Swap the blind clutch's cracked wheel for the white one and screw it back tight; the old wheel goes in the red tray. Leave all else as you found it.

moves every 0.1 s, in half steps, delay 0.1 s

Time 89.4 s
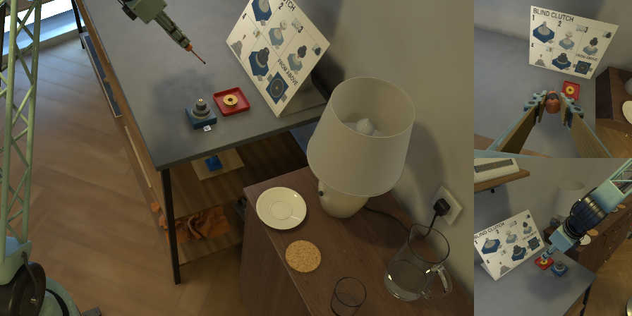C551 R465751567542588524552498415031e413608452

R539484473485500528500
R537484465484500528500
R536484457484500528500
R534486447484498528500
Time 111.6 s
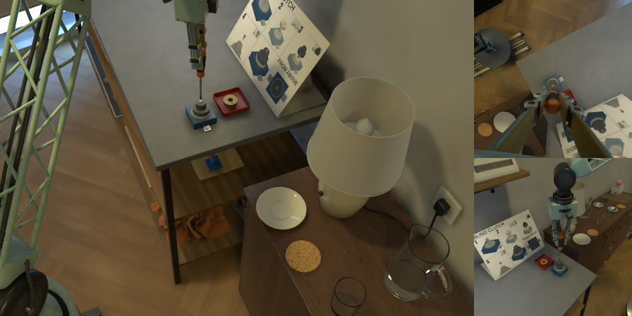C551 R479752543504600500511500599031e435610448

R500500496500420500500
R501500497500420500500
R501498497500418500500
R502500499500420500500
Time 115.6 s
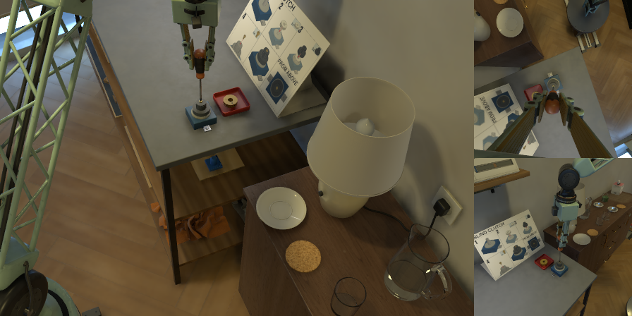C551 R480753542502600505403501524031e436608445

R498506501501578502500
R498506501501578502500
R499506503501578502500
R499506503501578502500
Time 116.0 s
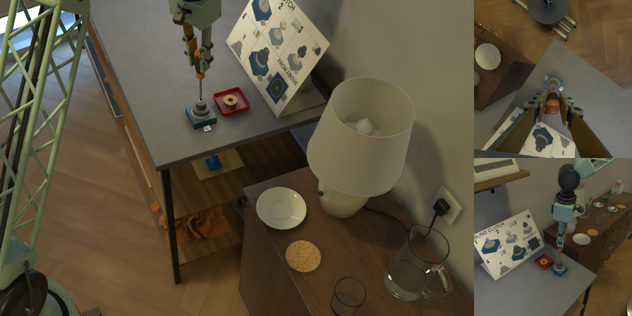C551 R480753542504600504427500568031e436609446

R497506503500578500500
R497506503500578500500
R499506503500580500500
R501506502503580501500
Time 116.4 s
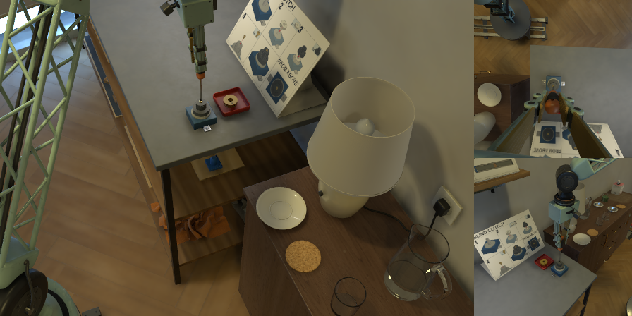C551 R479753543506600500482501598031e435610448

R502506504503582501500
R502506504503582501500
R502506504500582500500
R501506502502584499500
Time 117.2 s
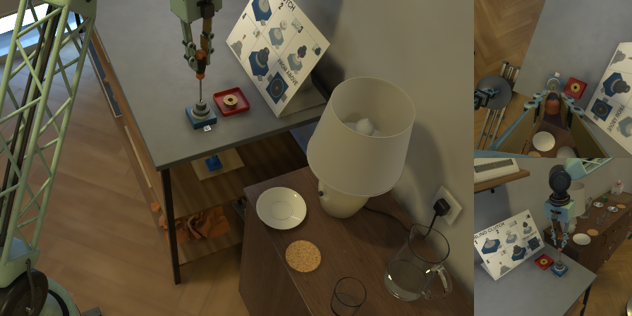C551 R480754544503600495582501557031e437614452

R504506500502588499500
R504506500502588499500
R504506498502586499500
R503498501499560498500
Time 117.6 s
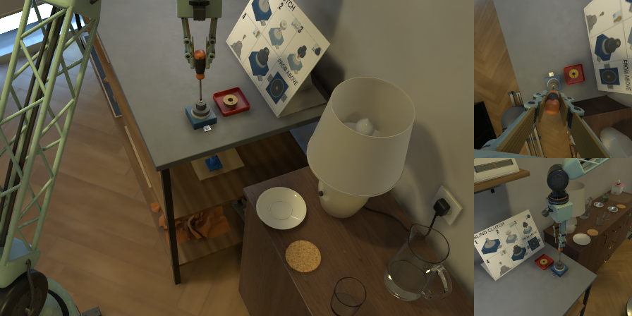C551 R480754544499600495599501489031e439615452

R503488501499522498500
R498486501501476497500
R497490499501438497500
R496498500500418500500
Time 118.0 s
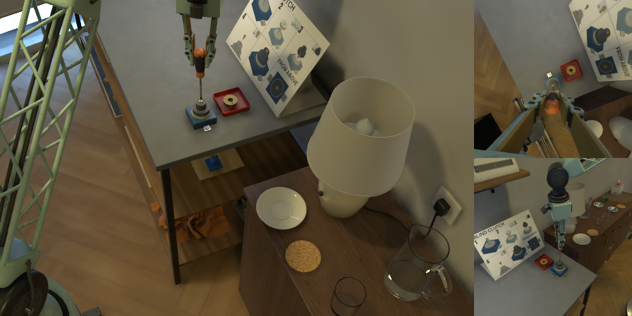C551 R480752544500600495600500493031e438614452

R498500501498414501500
R497500499500414500500
R497498499500416500500
R497498497500418500500
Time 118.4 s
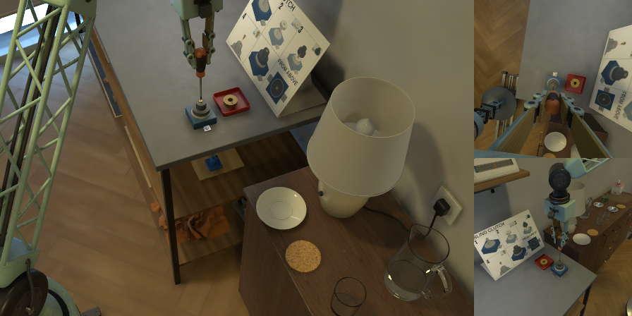C551 R480752544503600496584500554031e437613451

R499498498500418500500
R499500498500418500500
R498500496500418500500
R499500498500420500500
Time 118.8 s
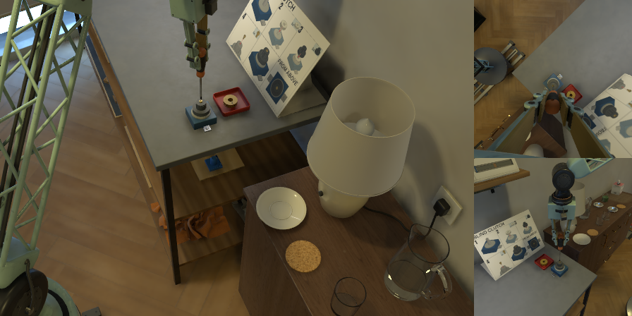C551 R479752543505600499531500595031e435611449

R500498496500420500500
R500498496500420500500
R501500497500420500500
R501500497500422500500
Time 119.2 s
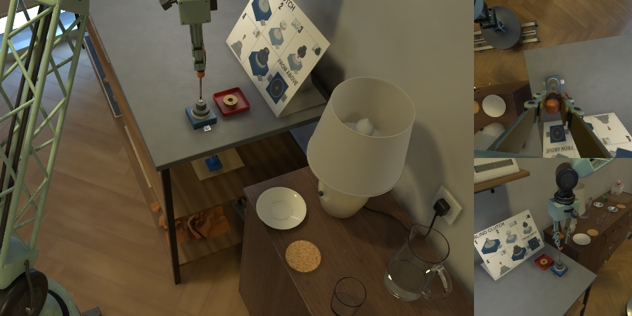C551 R479752543505600502472500596031e435609447

R501500497498422501500
R501500497500424500500
R502500499500424500500
R501500497500422500500
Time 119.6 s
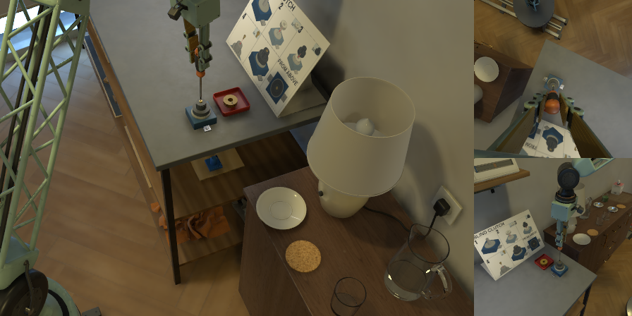C551 R480752542503600504425500566031e435608445

R502498499500422500500
R504500498500424500500
R504498500500424500500
R503500501500424500500
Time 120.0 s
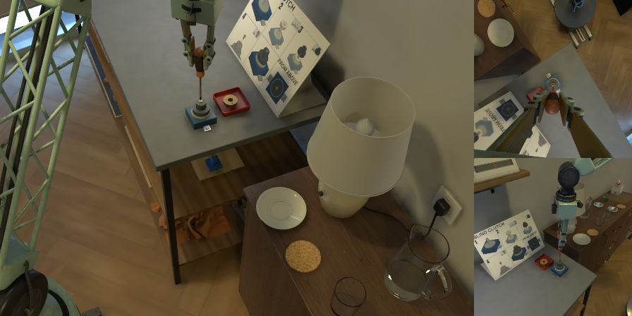C551 R480752542501600505402500522031e436608445

R502500499500424500500
R502500499500424500500
R503500501500422500500
R503500501500420500500
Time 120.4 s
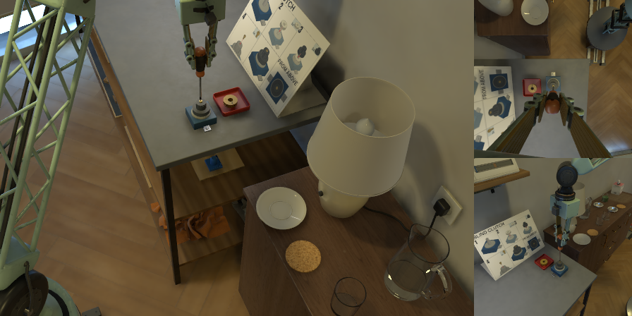C551 R481752542498600505409500459031e438609445

R503500501500420500500
R503498501500420500500
R502500504500420500500
R502500504500420500500
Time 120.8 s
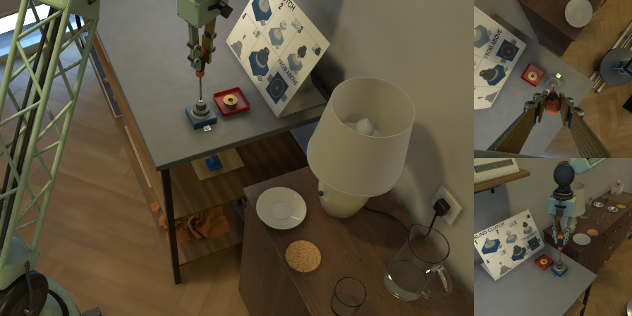C551 R481752542496600503442500419031e440610446

R501500502500418500500
R501498502500438500500
R500502500500472500500
R500500500
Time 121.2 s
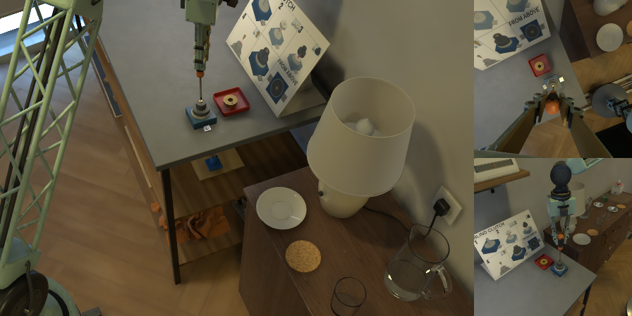C551 R482752543495600500488500401031e441612448

hold
R500500500500500500500
hold
R498502501501498502500
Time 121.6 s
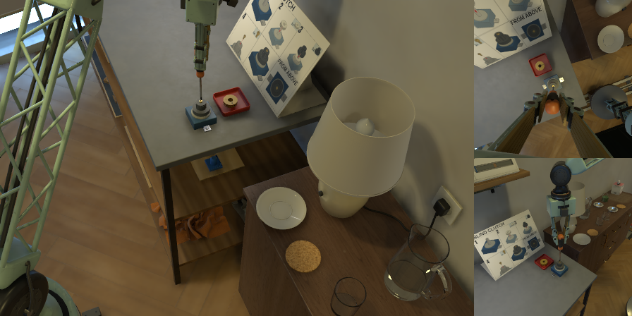C551 R482752543495600500488500401031e441612448

R499508503
R501514502
R500514500500522500500
R499506498502556499500
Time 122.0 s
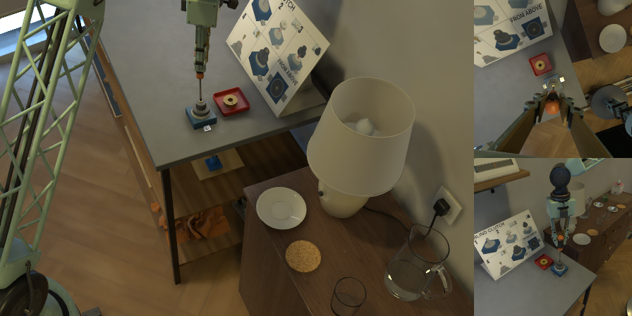C551 R482754543494600501483500401031e441613449

R498504496502578499500
R499504498500582500500
R499504498501580502500
R499504498500580500500
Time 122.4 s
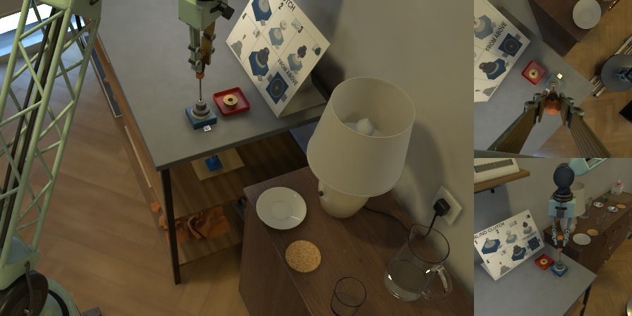C551 R481754542496600504438501422031e440611447

R497504499500580500500
R497504499498580501500
R497504499501580502500
R497504499503578501500
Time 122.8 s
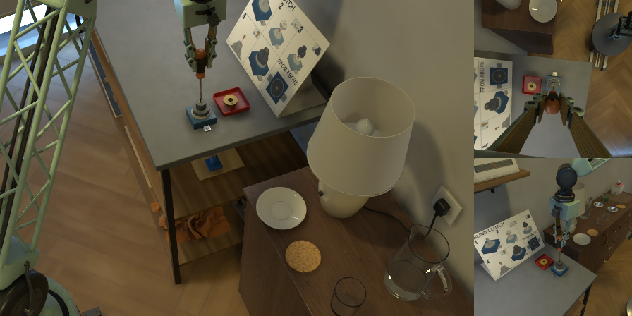C551 R481754542500600506403501477031e438609445

R496504502501578502500
R496504502499578503500
R498504501501578502500
R498506501503578501500
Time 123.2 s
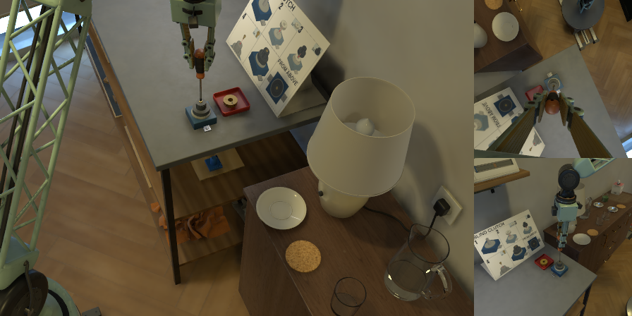C551 R480754542503600505406501533031e436608445

R496506502501576502500
R497506503501576502500
R499506503503576501500
R499506503503578501500
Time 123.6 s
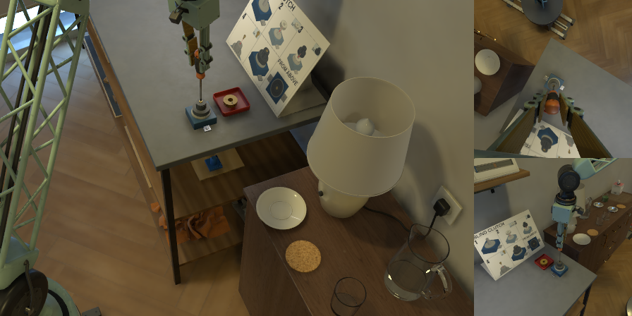C551 R480754542506600503438502578031e435609447

R499506503503580501500
R500506504503580501500
R500506504503580501500
R502506504503580501500
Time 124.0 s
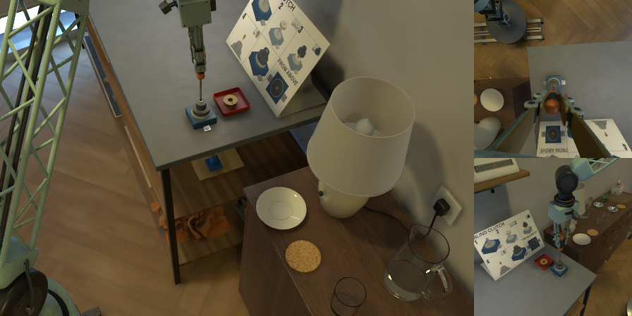C551 R479754543507600499492502600031e434611449

R502506504503580501500
R501506502504582500500
R502506504504584498500
R502506506502584499500
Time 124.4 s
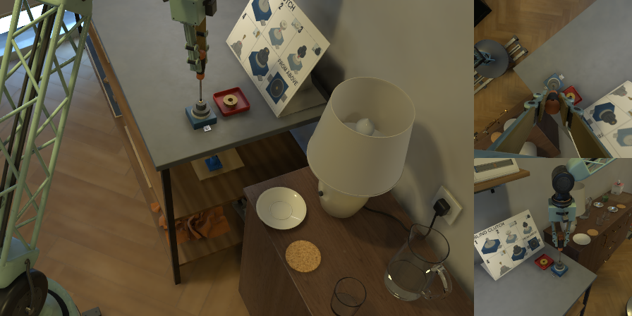C551 R479754543505600496550501587031e435613451

R504506505502584499500
R504506500504586500500
R504506500504588498500
R505506502502588499500
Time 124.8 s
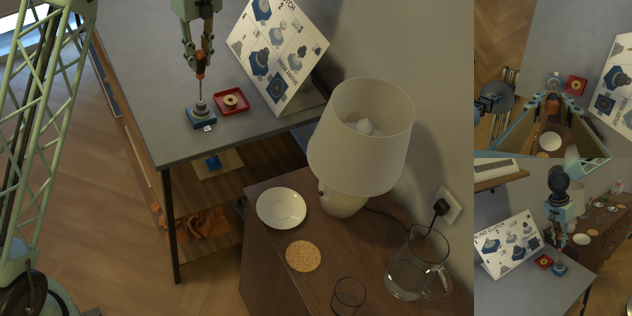C551 R480754544501600494591501541031e437615453

R503506503501588497500
R504506500501588497500
R502500499501568497500
R502490499502534499500
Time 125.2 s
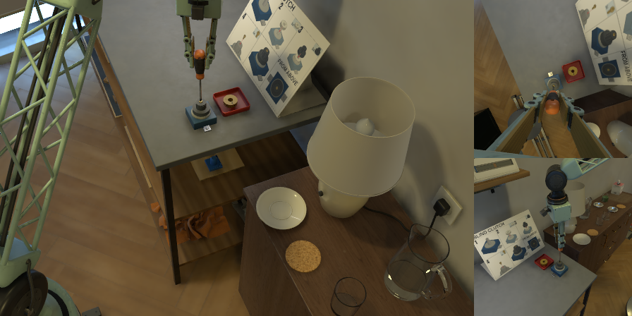C551 R481754544498600494598501482031e439616453

R500484500502490499500
R498486501501448497500
R498498501499422498500
R497500499499414498500
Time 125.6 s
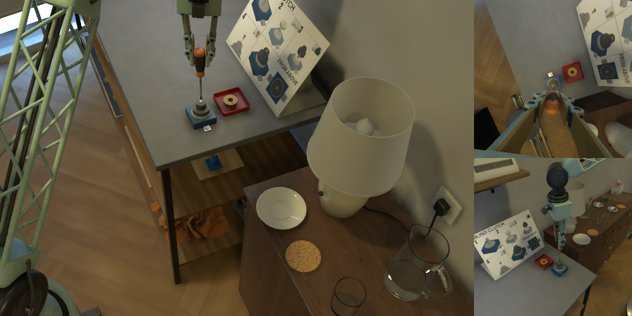C551 R480752544500600494599500512031e438614452

R497498499500414500500
R497498499500414500500
R497500499500414500500
R497500497500416500500
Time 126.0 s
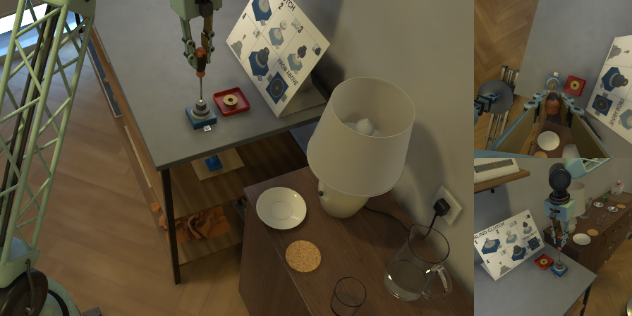C551 R480752544504600495572500569031e436613451

R498498496500416500500
R498500496500418500500
R499500498500420500500
R499498498500420500500
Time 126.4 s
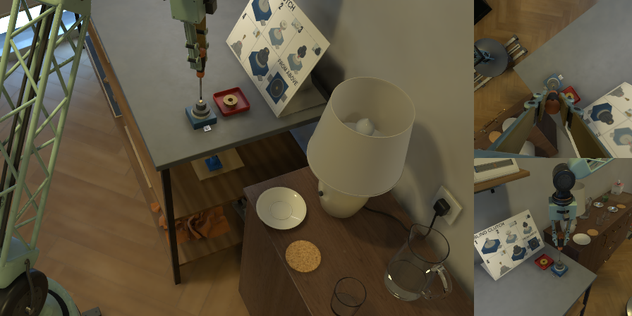C551 R479752543506600499520500598031e435610449

R500498496498420501500
R500498496500420500500
R501500497500422500500
R501500497500422500500
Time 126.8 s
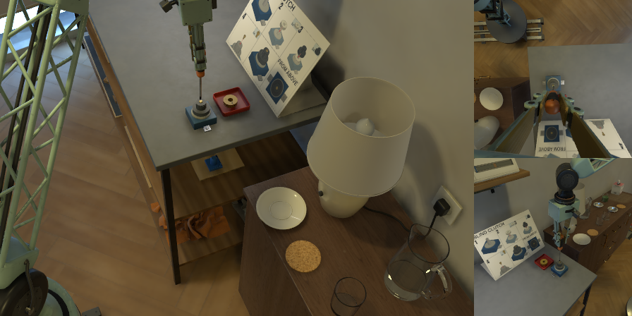C551 R479752543506600502468500595031e434609447

R502500499500422500500
R503500497500422500500
R503498497500424500500
R502500499500424500500
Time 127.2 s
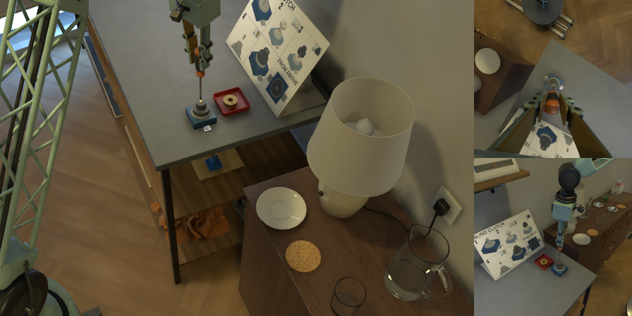C551 R480752542504600505418500557031e435608445

R502498499500424500500
R503500501500424500500
R502500499500424500500
R504500500500424500500
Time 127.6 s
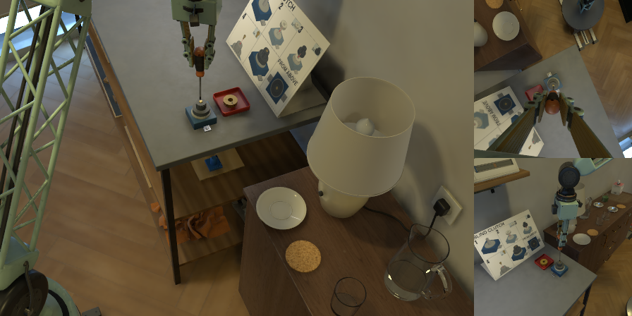C551 R480752542501600506401500511031e436608444

R504498500500424500500
R503500501500422500500
R502500499500420500500
R503500501500420500500
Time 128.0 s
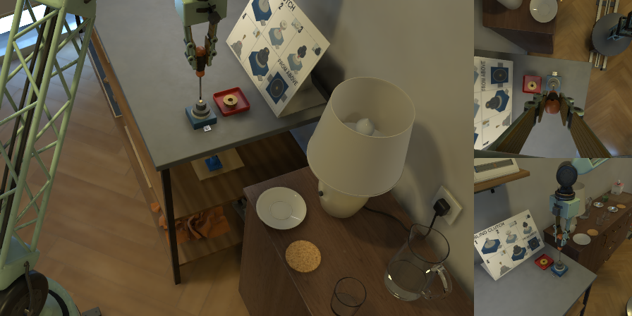C551 R481752542497600505414500448031e439609445

R502500504500420500500
R502500504500420500500
R501500502500420500500
R501498502500418500500
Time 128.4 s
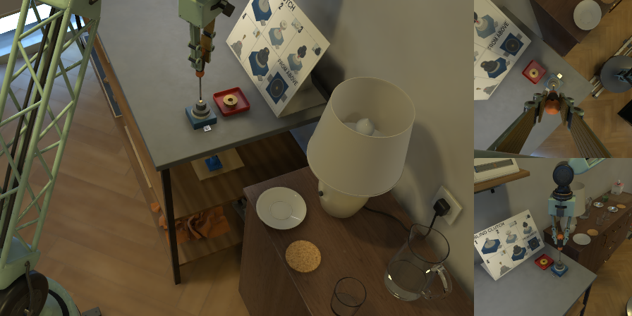C551 R481752543495600503452500413031e440611447

R501500502500434500500
R501500502500466500500
R500502500500490500500
R500500500
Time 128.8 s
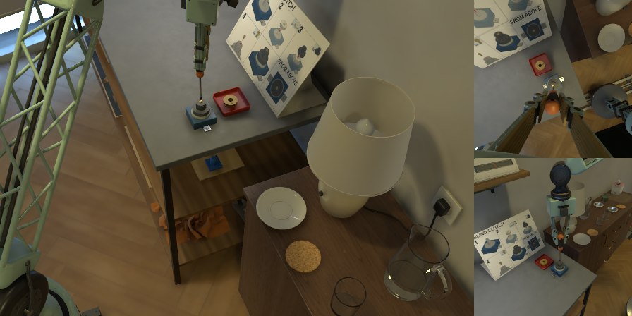C551 R481752543494600501488500401031e441612448

hold
R500506500
R500518500501500502500
R501524497501514502500
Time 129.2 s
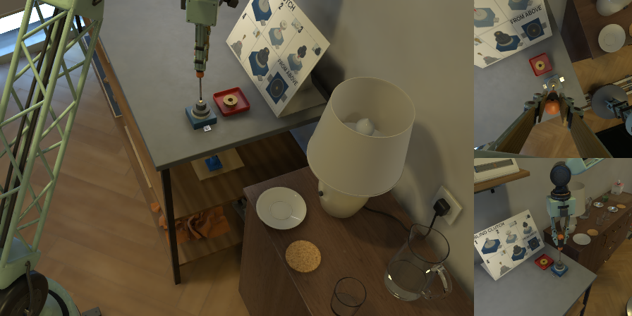C551 R481753543494600501488500401031e441612448

R500514496503548501500
R498510496502574499500
R499510498500582500500
R500510500498582501500
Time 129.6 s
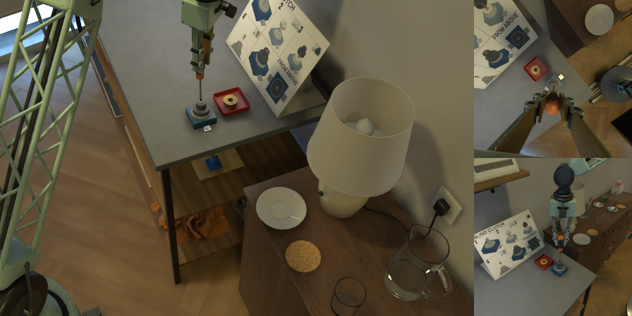C551 R481754542495600505446501416031e441611447

R499510498500582500500
R497510499500580500500
R497510499500578500500
R497510499500578500500
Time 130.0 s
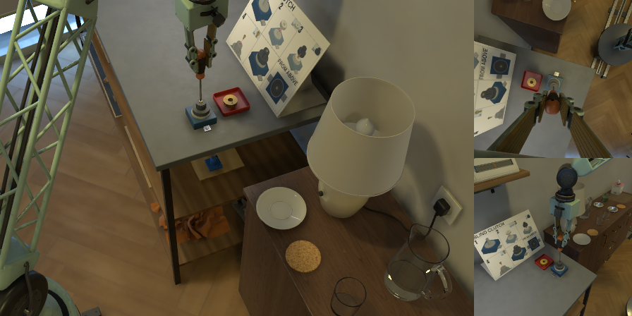C551 R481754542498600506412501453031e439609445

R497510499501580502500
R498510501501572502500
R498510501501560502500
R499510503500554500500
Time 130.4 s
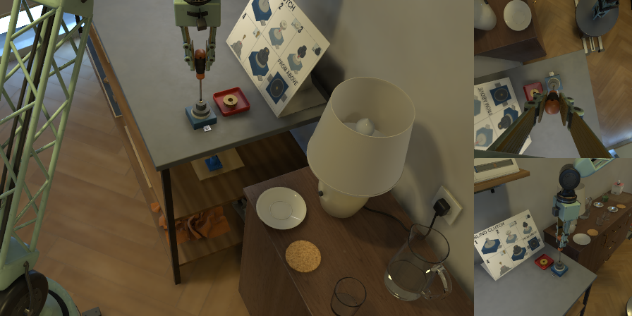C551 R480754542501600507400501502031e437608445

R499510503501552502500
R501510502501552502500
R500510500503552501500
R498510501502540499500
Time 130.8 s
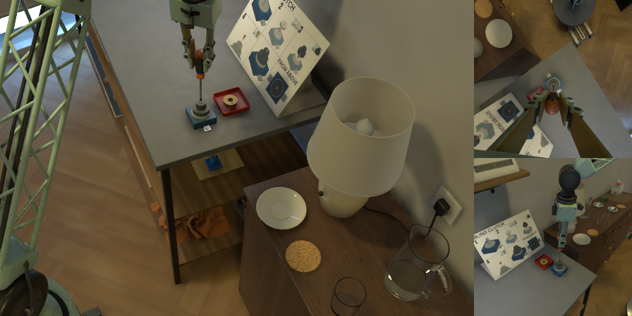C551 R480754542503600506407501536031e436608445

hold
hold
R503510501501508502500
hold
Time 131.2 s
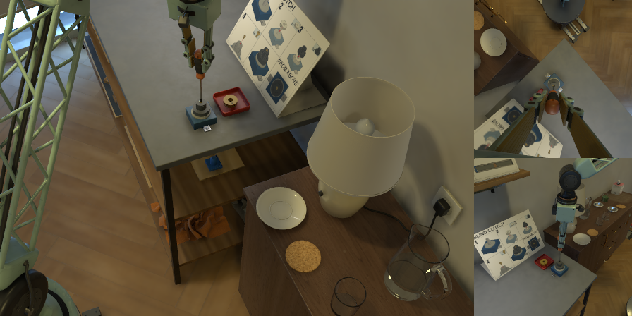C551 R480754542504600505411501546031e436608445

R500510500
R500506500502502499500
R500500500502494499500
R499488503500492500500
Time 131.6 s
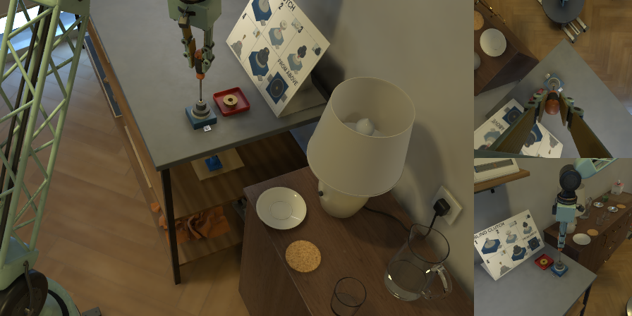C551 R480754542504600506410501544031e436608445

R498474505499494498500
R489470515494490492500
R480478530488482486500
R470492543483476481500
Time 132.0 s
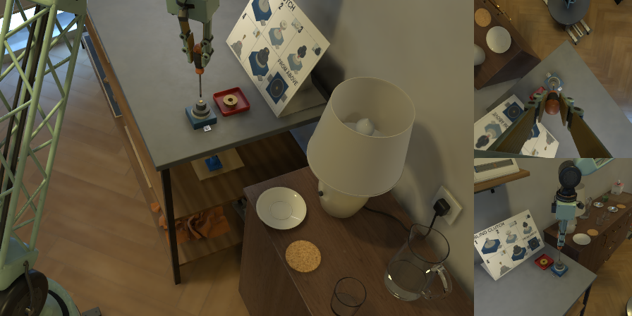C551 R479749544507600504408505538031e434607445

R467504546480474478500
R465514545480472478500
R464518543482472477500
R464520539483472479500
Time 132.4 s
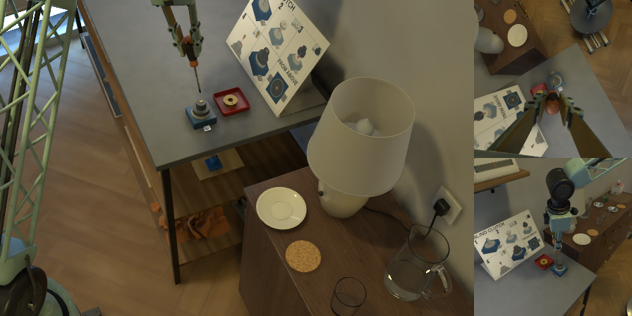C551 R471751554524597491404525515031e423616459

R463522537483472479500
R464524534483470479500
R461526531482470477500
R463526531482472477500
